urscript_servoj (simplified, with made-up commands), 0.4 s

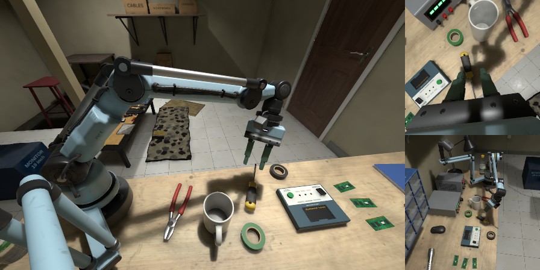R joints 29 47 102 -18 106 -50, 378 -285 132, -39 -13 -91, -32 95 0, 36. Camera 61 -380 477, 55 55 -63, 71 -71 0
servoj([0.5084, 0.8263, 1.7805, -0.3204, 1.8502, -0.8800])
rq_move(157)

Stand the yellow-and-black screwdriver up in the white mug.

servoj([0.4478, 1.1534, 1.7673, -0.4039, 1.9010, -0.9192])
